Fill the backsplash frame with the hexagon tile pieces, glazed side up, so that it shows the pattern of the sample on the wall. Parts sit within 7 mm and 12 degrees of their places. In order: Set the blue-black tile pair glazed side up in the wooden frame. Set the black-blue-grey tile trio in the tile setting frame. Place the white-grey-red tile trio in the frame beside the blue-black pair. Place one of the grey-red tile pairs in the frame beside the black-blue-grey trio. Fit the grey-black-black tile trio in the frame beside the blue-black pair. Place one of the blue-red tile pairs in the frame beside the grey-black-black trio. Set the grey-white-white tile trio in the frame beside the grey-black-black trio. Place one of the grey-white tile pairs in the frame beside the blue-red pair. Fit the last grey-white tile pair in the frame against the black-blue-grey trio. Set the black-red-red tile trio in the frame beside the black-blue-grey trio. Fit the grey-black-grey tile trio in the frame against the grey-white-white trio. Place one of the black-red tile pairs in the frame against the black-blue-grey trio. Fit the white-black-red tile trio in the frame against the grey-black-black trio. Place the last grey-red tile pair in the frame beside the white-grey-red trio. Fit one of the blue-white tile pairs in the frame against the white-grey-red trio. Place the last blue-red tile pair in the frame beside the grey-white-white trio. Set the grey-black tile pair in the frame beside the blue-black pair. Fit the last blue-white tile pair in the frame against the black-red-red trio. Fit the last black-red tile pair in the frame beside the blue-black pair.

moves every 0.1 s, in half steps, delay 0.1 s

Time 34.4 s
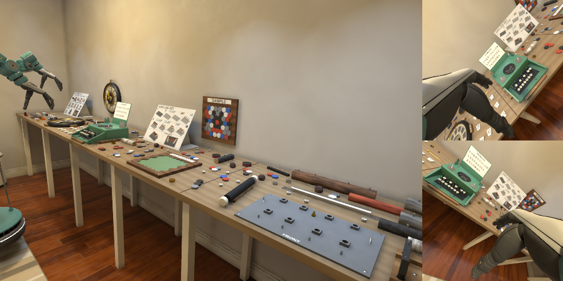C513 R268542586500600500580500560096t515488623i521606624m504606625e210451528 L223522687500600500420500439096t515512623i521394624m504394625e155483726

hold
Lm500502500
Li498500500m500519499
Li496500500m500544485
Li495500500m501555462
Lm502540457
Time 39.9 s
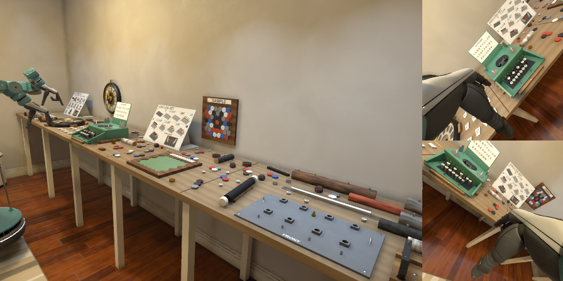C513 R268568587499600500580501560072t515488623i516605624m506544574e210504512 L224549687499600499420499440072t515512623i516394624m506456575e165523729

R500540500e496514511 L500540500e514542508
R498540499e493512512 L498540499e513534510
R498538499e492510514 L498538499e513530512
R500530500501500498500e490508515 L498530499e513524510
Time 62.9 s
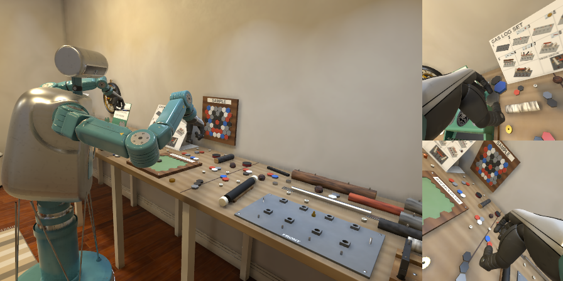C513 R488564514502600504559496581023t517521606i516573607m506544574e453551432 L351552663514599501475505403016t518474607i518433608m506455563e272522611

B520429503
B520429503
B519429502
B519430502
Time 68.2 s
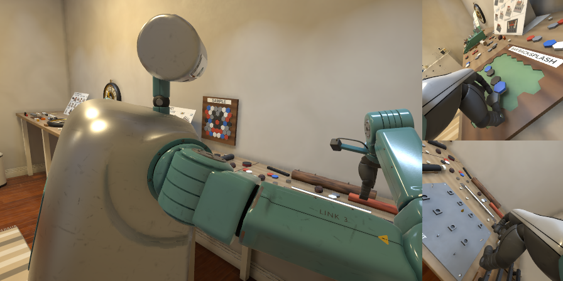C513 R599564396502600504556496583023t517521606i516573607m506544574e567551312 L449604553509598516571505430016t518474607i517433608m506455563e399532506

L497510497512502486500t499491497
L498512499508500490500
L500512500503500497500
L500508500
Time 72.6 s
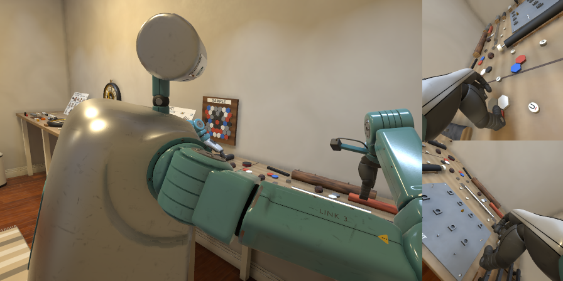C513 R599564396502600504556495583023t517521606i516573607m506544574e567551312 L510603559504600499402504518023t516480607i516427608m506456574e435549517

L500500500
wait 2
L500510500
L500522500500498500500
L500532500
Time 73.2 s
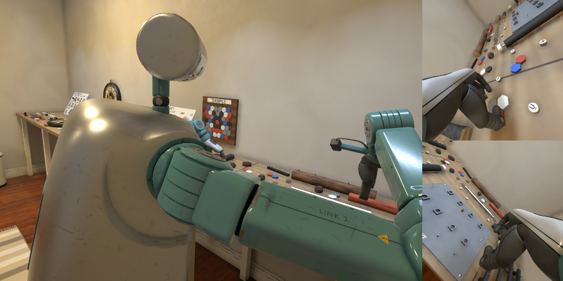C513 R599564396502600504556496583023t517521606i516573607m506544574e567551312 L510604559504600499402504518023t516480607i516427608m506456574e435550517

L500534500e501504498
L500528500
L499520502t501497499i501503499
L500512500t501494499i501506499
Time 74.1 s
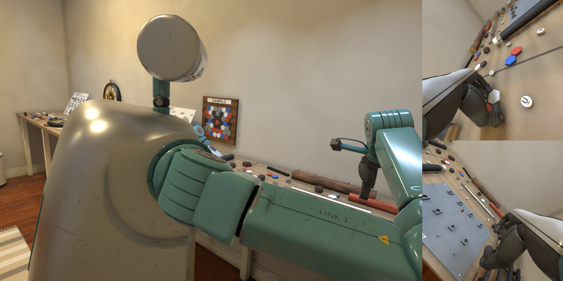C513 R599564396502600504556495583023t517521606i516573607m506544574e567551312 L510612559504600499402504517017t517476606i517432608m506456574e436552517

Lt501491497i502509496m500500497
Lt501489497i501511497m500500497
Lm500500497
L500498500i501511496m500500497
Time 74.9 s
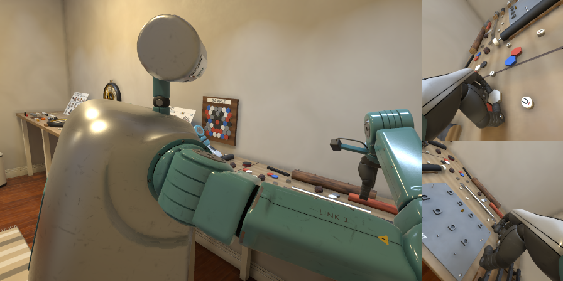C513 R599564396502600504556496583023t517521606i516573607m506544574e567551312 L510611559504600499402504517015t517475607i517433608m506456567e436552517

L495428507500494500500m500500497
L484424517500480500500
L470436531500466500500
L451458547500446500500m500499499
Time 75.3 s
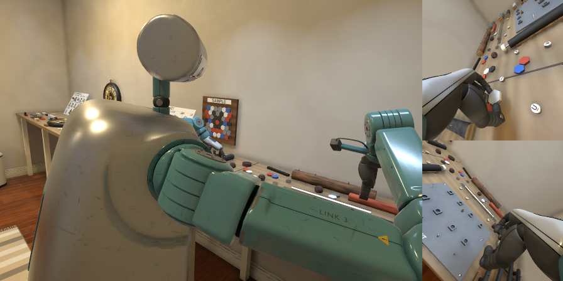C513 R599564396502600504556496583023t517521606i516573607m506544574e567551312 L508598561504600499401504510015t517475607i517433608m506456564e432547518

L436482556500430500500
L423496558500420500500
L416498555501416498500
L412500547501414498500
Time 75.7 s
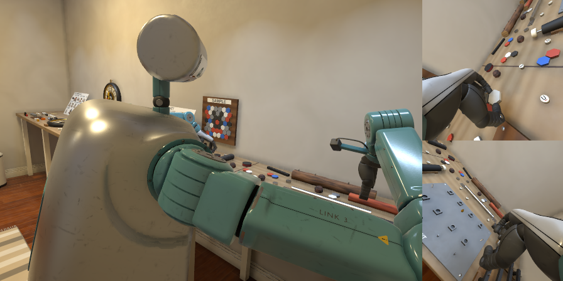C513 R599564396502600504556496583023t517521606i516573607m506544574e567551312 L495593572503600501407504464016t517475607i517433608m506455563e419541515

L410500537500414500500
L405500529500414500500
L401498521500414500500
L399498511500414500500e464486481
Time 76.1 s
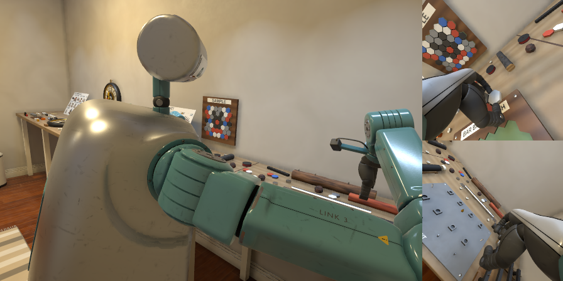C513 R599564396502600504556496583023t517521606i516573607m506544574e567551312 L476593580502600504446504416016t517475607i517433608m506455563e407535511

L397500504500414500500e469488481
L396500497501416498500
L392500489500418500500
L392500480500420500500
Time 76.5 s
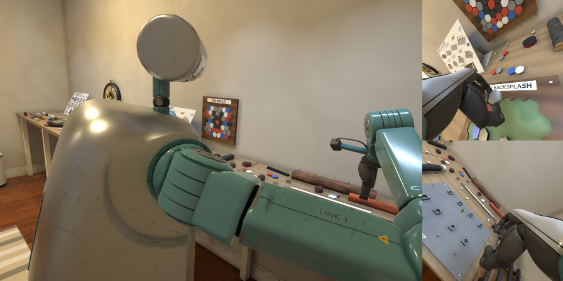C513 R599564396502600504556496583023t517521606i516573607m506544574e567551312 L454593581500600505505505400016t517475607i517433608m506455563e400532507

L394502475499422502500
L405512473499432502500
L422524473498444499500
L447542481498462499500
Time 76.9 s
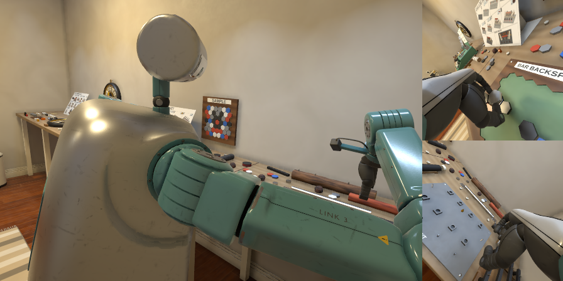C513 R599564396502600504556495583023t517521606i516573607m506544574e567551312 L431594576497600504557505418016t517475607i517433608m506455563e396528503

L468552487499478502500
L487544495499490502500
L496526499
L500512500
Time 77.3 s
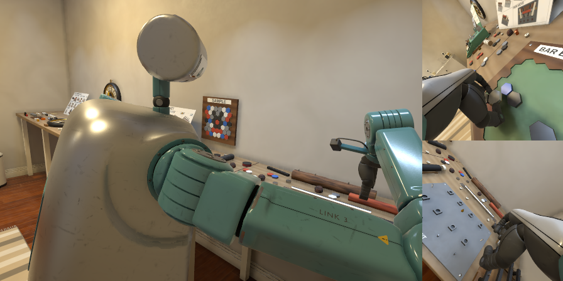C513 R599564396502600504556496583023t517521606i516573607m506544574e567551312 L423603573497600503572505431016t517475607i517433608m506455563e397529504

hold
hold
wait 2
L500504500
L501508498
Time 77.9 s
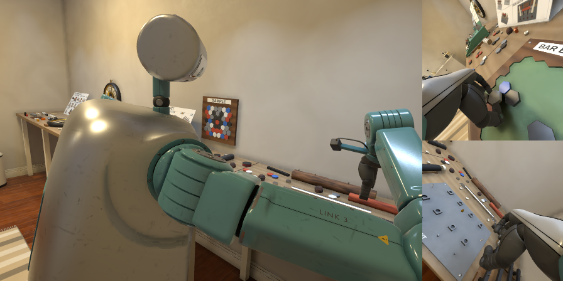C513 R599564396502600504556496583023t517521606i516573607m506544574e567551312 L423604573497600503572505431016t517475607i517433608m506455563e397529504

L500510500
L500510500
L500512500
L502512501
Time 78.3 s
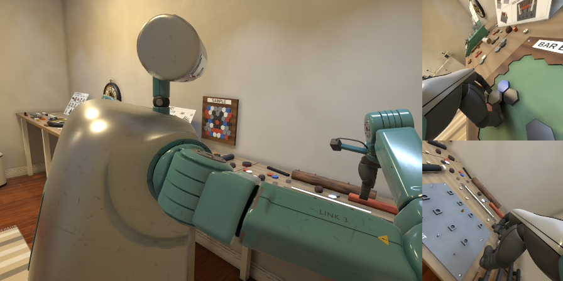C513 R599564396502600504556496583023t517521606i516573607m506544574e567551312 L423606573497600503572505431016t517475607i517433608m506455563e398530505

L502510501
L500506500t500492497i502508497
L498504499t500497499i501503499
Lt500501500i500499500
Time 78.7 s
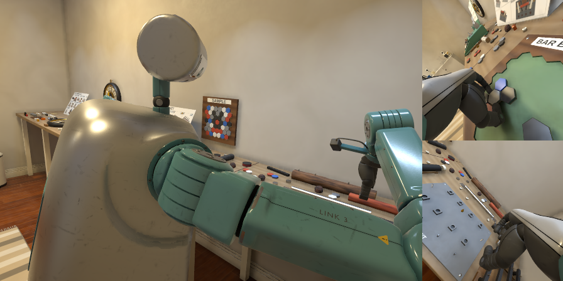C513 R599564396502600504556496583023t517521606i516573607m506544574e567551312 L423609573497600503572505431016t517475607i517433608m506455563e398530505

Lt500502500i499499500
Lt500503500i499498500
Lt500503500i500498500
Lt499504500i499496500
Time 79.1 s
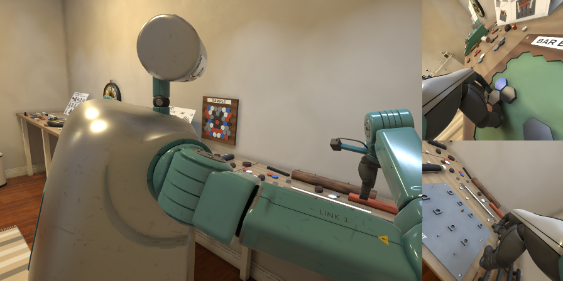C513 R599564396502600504556496583023t517521606i516573607m506544574e567551312 L423609573497600503572505431019t517477607i517431608m506455563e398530505

Lt500502500m500501503
L500492500m500501506
L503482499i500499499m500500506
L510456497500502500500t500499499m500500506
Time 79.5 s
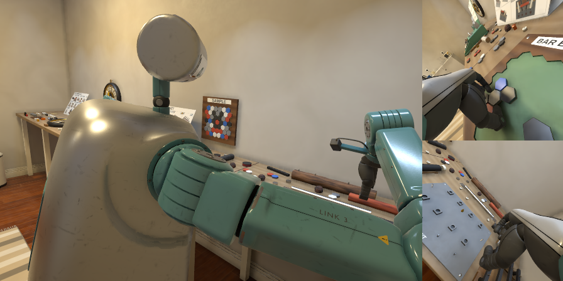C513 R599564396502600504556496583023t517521606i516573607m506544574e567551312 L423608573497600503572505431023t517480607i516427608m506456566e398530505

L524432494500506500500m500500506e484494487
L551426486500514500500
L584434478500522500500
L614460468500528500500
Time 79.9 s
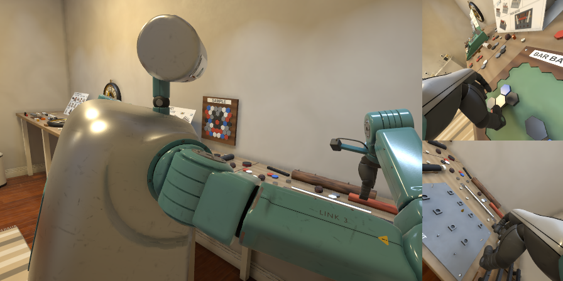C513 R599564396502600504556496583023t517521606i516573607m506544574e567551312 L429596572497600504568505427023t517479606i517427607m506456573e396529503

L634484461498534499500
L644496457498536499500
L647500455500534500500
L646500453500534500500
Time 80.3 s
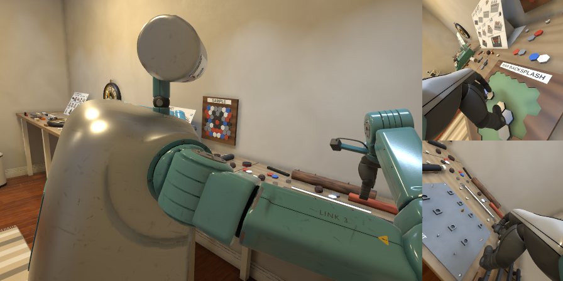C513 R599564396502600504556496583023t517521606i516573607m506544574e567551312 L456590564498600504549504413023t517479606i517427607m506456574e404533509

L646500453500534500500
L645500450500534500500
L644502448500532500500e603536522
L644502448500532500500
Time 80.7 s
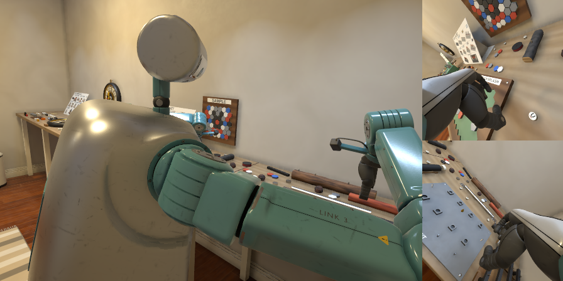C513 R599564396502600504556496583023t517521606i516573607m506544574e567551312 L487590554498600504526505404023t517479606i517427607m506456574e422543516

L644500448501532498500
L640502446498530499500
L635500448498528499500
L615504455501524498500
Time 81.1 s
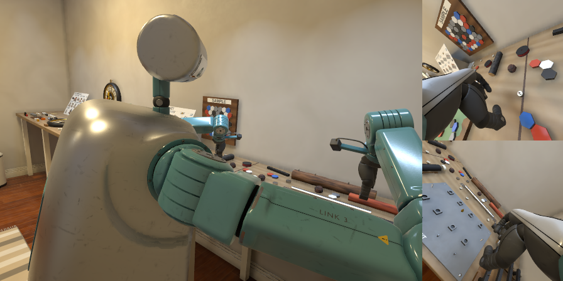C513 R599564396502600504556496583023t517521606i516573607m506544574e567551312 L522590541499600504501504400023t517479606i517427607m506456574e452550517

L590510463501520498500
L556512477501512498500e543502489
L529510488501506498500
L510504496
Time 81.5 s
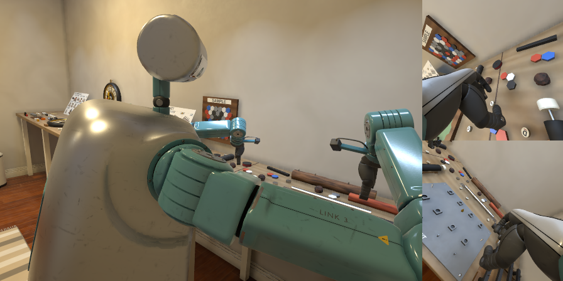C513 R599564396502600504556496583023t517521606i516573607m506544574e567551312 L538592535500600504489504401023t517479606i517427607m506456574e462552514

hold
L499500502500500500500
hold
hold
B500503499
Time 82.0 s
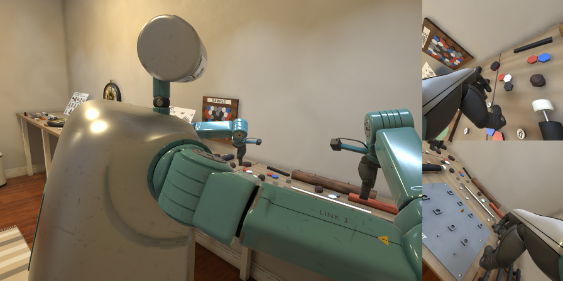C513 R599564396502600504556495583023t517521606i516573607m506544574e567551312 L539593535501600504488504401023t517479606i517427607m506456574e463552514

B499509498
B497517497
L497502501 B496524496
B495531495
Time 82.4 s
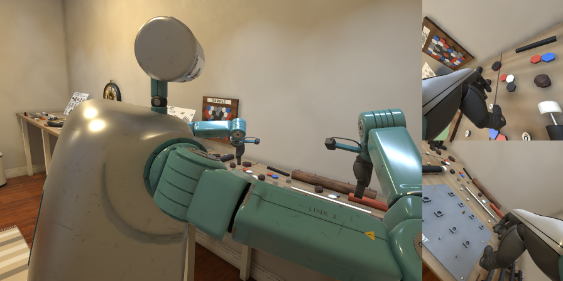C513 R596564399502600504556495583023t517521606i516573607m506544574e565551315 L537593538501600504487505401023t517479606i517427607m506456574e461552517

B494538494
B494544493
L499500502 B493549492
B492554491
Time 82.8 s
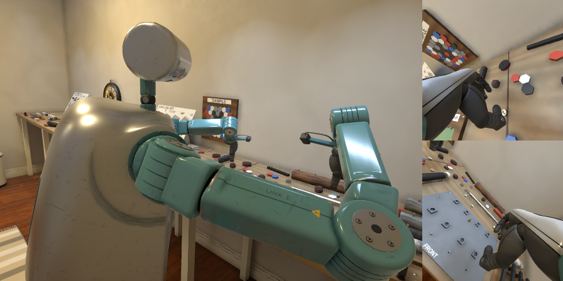C513 R585564412502600504558495581023t517521606i516573607m506544574e550551330 L529593553501600504485504401023t517479606i517427607m506456574e452552535

B492558490
B491562489
B491565489
B490567489
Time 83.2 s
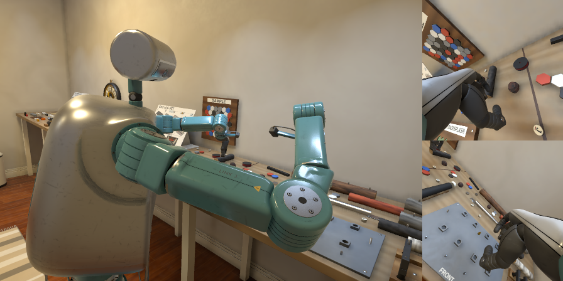C513 R572564427502600504561495579023t517521606i516573607m506544574e537551343 L520593570501600504482504402023t517479606i517427607m506456574e444552551

B490568488
B490569488
B491570488
B491569488
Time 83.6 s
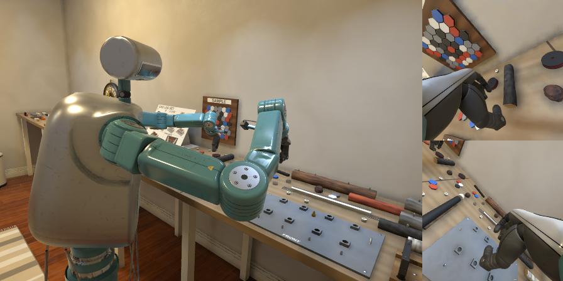C513 R555564448503600504563495577023t517521606i516573607m506544574e518551365 L509593592501600504479504402023t517479606i517427607m506456574e432552576

B490567489
B490565489
B491562489
B492558490
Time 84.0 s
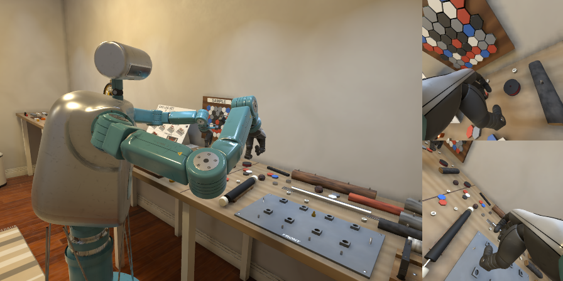C513 R540564468503600504566495575023t517521606i516573607m506544574e500551387 L499593614501600504475504403023t517479606i517427607m506456574e422552601

B492554491
B493549492
B494543493
B495537494
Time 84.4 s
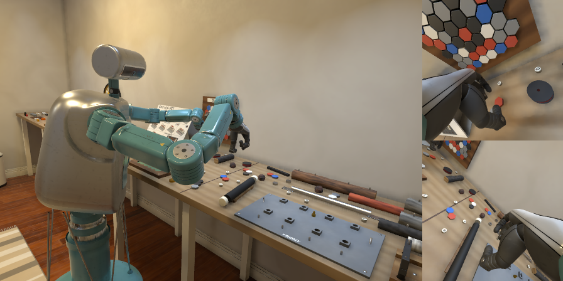C513 R529564485503600503568495573023t517521606i516573607m506544574e486551406 L492593632501600504473504404023t517479606i517427607m506456574e414552621

B495531494
B496524495
B497517497
B499510499
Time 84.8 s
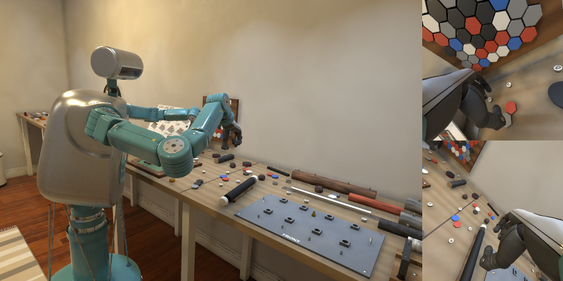C513 R523564494503600503569496572023t517521606i516573607m506544574e478551417 L488593641501600504471504404023t517479606i517427607m506456574e410552634

hold
hold
hold
hold
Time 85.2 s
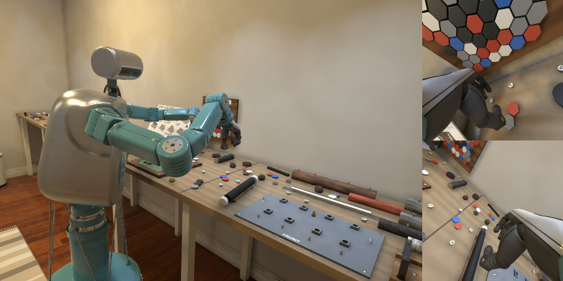C513 R523564495503600503569496572023t517521606i516573607m506544574e477551419 L488593642501600504471504404023t517479606i517427607m506456574e409552636

hold
hold
L501506498
L500518494
L501536492
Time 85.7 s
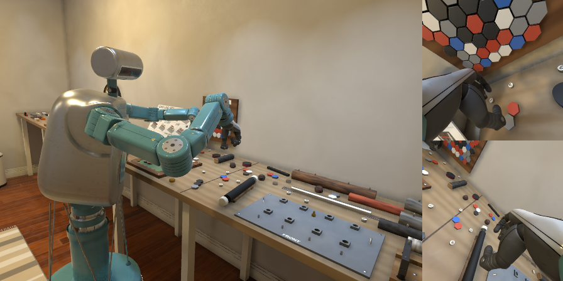C513 R523564495503600503569495572023t517521606i516573607m506544574e477551419 L488593642501600504471504404023t517479606i517427607m506456574e409552636

L502546490
L502540494
L501524498
L500510500
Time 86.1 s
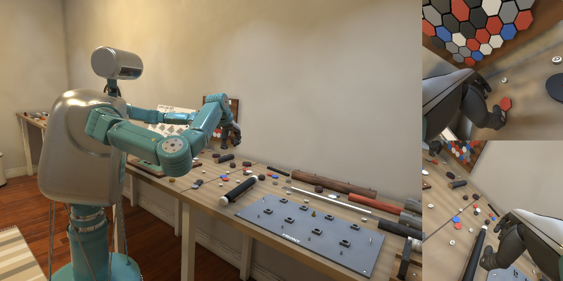C513 R523564495503600503569496572023t517521606i516573607m506544574e477551419 L488601641501600504471504404023t517479606i517427607m506456574e409555635

hold
L500500500
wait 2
L500512500
L500524500
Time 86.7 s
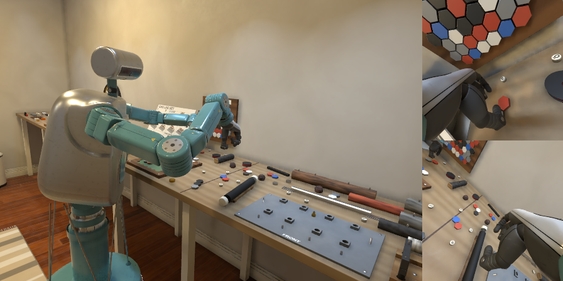C513 R523564495503600503569496572023t517521606i516573607m506544574e477551419 L488603641501600504471504404023t517479606i517427607m506456574e409556635

L501532498
L500532500
L500528500
L498522499t500497500i500502500
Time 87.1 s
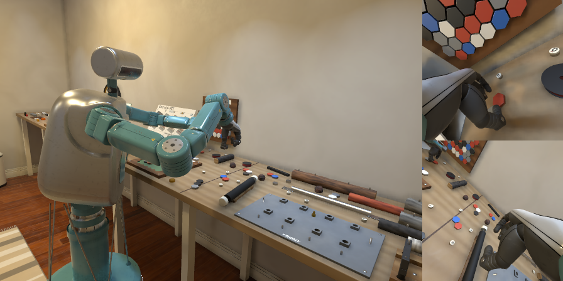C513 R523564495503600503569496572023t517521606i516573607m506544574e477551419 L488608641501600504471504404023t517479606i517427607m506456574e409559634

L498514499t500495500i500505500
L500506500
Lt500497500i500505500
Lt500501500i500500501
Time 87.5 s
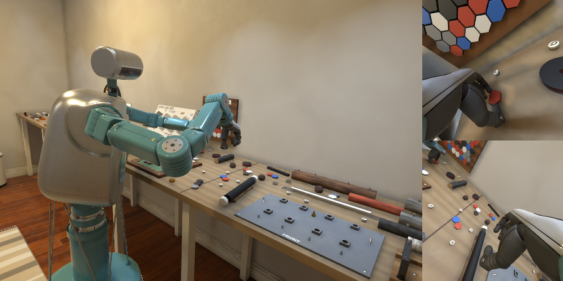C513 R523564495503600503569496572023t517521606i516573607m506544574e477551419 L488612641501600504471504404017t517475606i517431607m506456574e409560634

Lt500499499i501503499m500500499
Lt500495498i501507497m500500497
Lt501491497i502510495
Li501509496m500500497
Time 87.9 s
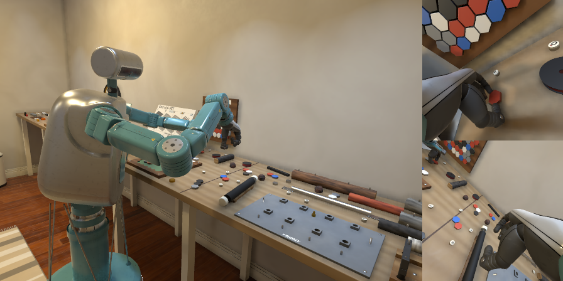C513 R523564495503600503569496572023t517521606i516573607m506544574e477551419 L488612641501600504471504404016t517475606i517432607m506456573e409560634

Lt501489497i502511496m500500497
Lm500500497
L500496500m500500497
L500490500m500500497
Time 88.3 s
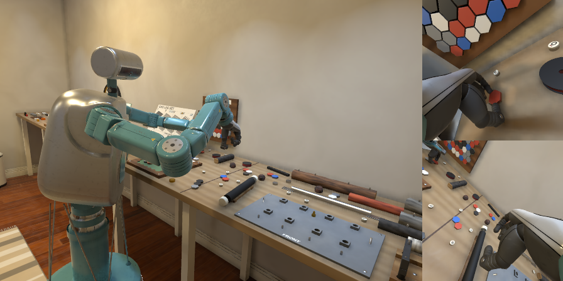C513 R523564495503600503569495572023t517521606i516573607m506544574e477551419 L488611641501600504471504404016t517475606i518433608m506456569e409560634

L500478500
L499452497500502500500m500500497e499474508
L497428492500508500500
L488422476500522500500
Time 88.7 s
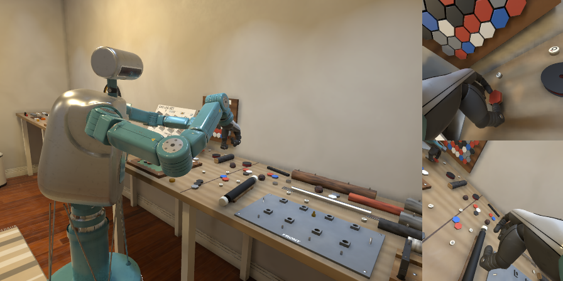C513 R523564495503600503569496572023t517521606i516573607m506544574e477551419 L488606640501600504470504405016t517475607i518433608m506456565e409557634

L479430455499540502500m500499498
L467454431500564500500
L457478409500582500500
L448494397499594502500
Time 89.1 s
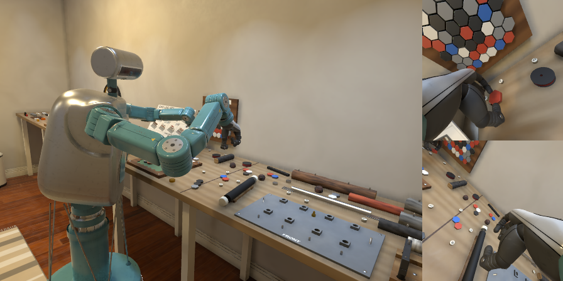C513 R523564495503600503569496572023t517521606i516573607m506544574e477551419 L484592631503600504444505417016t517475607i518433608m506455563e402552639

L449500391499600502500e429480521
L448502387497602501500
L447502386497602501500
L447502386497602501500
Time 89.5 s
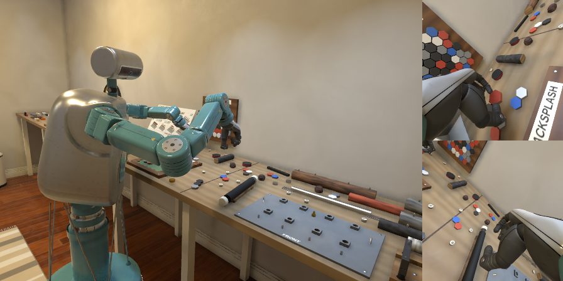C513 R523564495503600504569495572023t517521606i516573607m506544574e477551419 L473591609504600502404505474016t517475607i518433608m506455562e387548643

L448500387497602501500
L448500387497602501500
L448500387497602501500
L449502385497600501500e553510491
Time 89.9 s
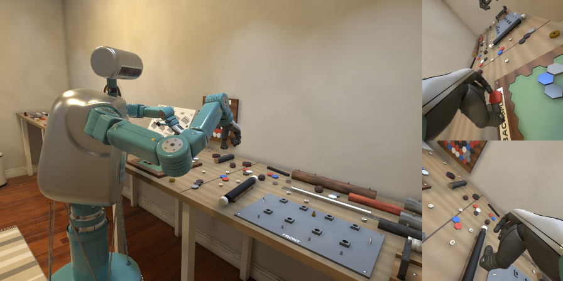C513 R523564495503600503569496572023t517521606i516573607m506544574e477551419 L462591584504600499411504546016t517475607i518433608m506455562e384548644

L447502384497602501500
L447500384499602502500
L448502387499600502500
L454514400497588501500
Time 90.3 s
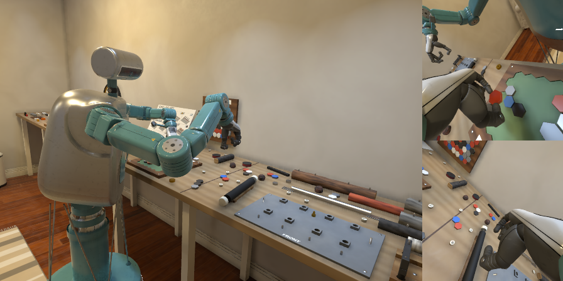C513 R523564495503600503569496572023t517521606i516573607m506544574e477551419 L450591560502600497466504594016t517475607i518433608m506455562e399551640

L460528417497574501500
L473546444500550500500e554530457
L485556468500528500500e526528472
L493546486500512500500
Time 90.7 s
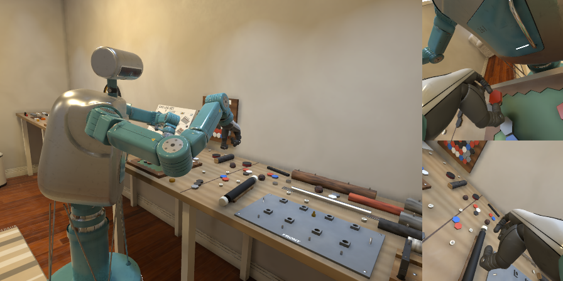C513 R523564495503600503569496572023t517521606i516573607m506544574e477551419 L442597543499600496519504598016t517475607i518433608m506455562e416558630

L497528497
L500512500
hold
hold
